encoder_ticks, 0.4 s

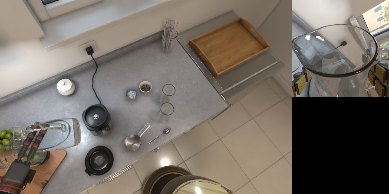R joints -10 30 15 81 104 -81 61, 730 -142 277, 15 -95 -29, -39 -32 86, 105. Torso joints 226. Camera 339 -102 964, 7 -39 -92, -96 -27 4
1930,2392,2213,2969,3236,1123,2747,105,226

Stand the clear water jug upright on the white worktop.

1930,2392,2212,2968,3239,1120,2736,96,227
